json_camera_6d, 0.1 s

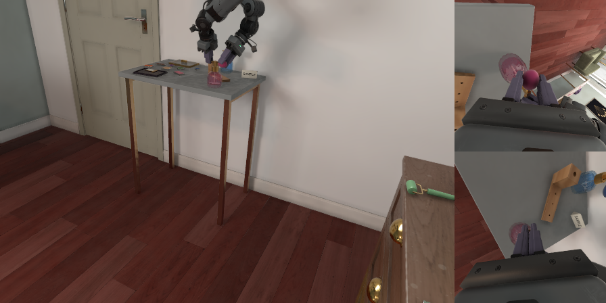R -86 -440 1527, 4 57 82, 52 -71 47, 6. L -19 -417 1499, -59 80 10, -42 -20 -89, 32. Base. Camera 1245, 6 -89 -46
{"right": {"position": [-0.086, -0.440, 1.527], "rotation": [-0.853, -0.406, 0.328, 0.520, -0.712, 0.472], "gripper": 0.006}, "left": {"position": [-0.019, -0.417, 1.499], "rotation": [0.692, 0.563, -0.451, -0.416, -0.200, -0.887], "gripper": 0.032}, "base": [0.000, 0.000, 0.000]}

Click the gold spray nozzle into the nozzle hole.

{"right": {"position": [-0.075, -0.435, 1.523], "rotation": [-0.849, -0.384, 0.363, 0.522, -0.711, 0.470], "gripper": 0.001}, "left": {"position": [-0.028, -0.419, 1.504], "rotation": [0.677, 0.592, -0.437, -0.407, -0.194, -0.893], "gripper": 0.022}, "base": [0.000, 0.000, 0.000]}
